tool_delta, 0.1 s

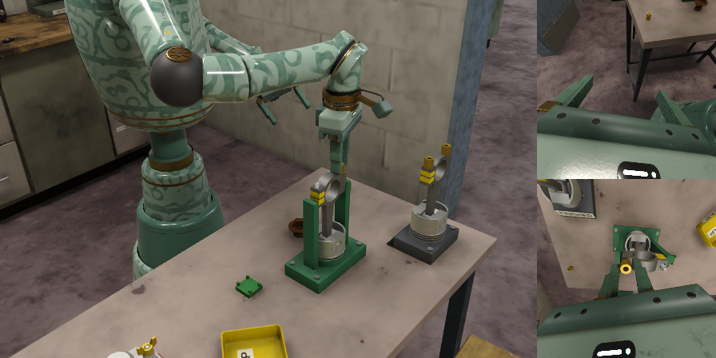R 116 521 915, 0 100 -1, -44 -1 -90, 26. L 38 680 1512, 49 57 -66, -86 20 -47, 110. Base. Camera 1555, -2 52 86, 100 4 0

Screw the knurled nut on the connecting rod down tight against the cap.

R499500499500500447500 L500500500 B500500500
